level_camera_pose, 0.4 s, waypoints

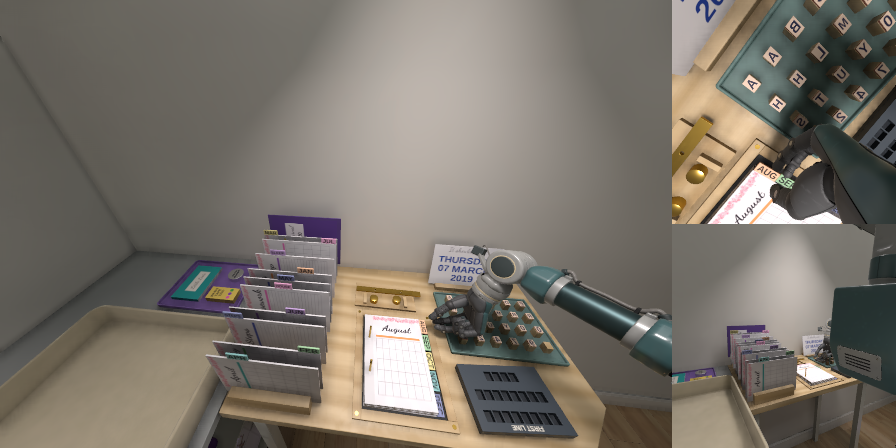R 259 527 351, -84 54 4, 54 83 -14, 13, tips 15 33 124, 24 61 126, 6 62 125, -10 41 59, -22 41 54. Base. Camera 583, 0 55 84, 100 0 0
R565632338416554504554583486013t500500500i500500500m500500500r500500500l500500500 B500500500

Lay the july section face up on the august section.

R559622341424564494564577508010t500502500i500498500m500499500r500498507l501498505
